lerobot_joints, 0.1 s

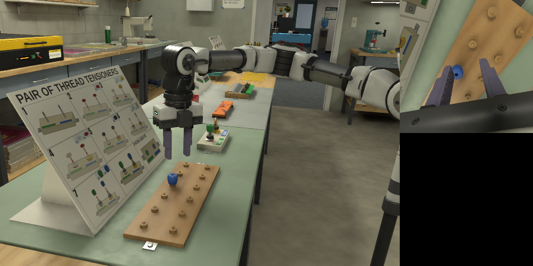R joints 55 97 -87 94 -83 92 -76, 775 -72 84, 0 0 -100, -90 -43 0, 39. Torso joints 564. Camera 781 711 399, -7 -94 -32, -100 7 3
{"j1.pos": 54.9, "j2.pos": 97.1, "j3.pos": -87.4, "j4.pos": 93.9, "j5.pos": -82.9, "j6.pos": 91.9, "j7.pos": -76.0, "grip.pos": 36, "t1.pos": 564.1}

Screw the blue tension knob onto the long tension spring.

{"j1.pos": 51.4, "j2.pos": 95.9, "j3.pos": -87.7, "j4.pos": 92.5, "j5.pos": -84.0, "j6.pos": 91.9, "j7.pos": -97.4, "grip.pos": 36, "t1.pos": 564.1}
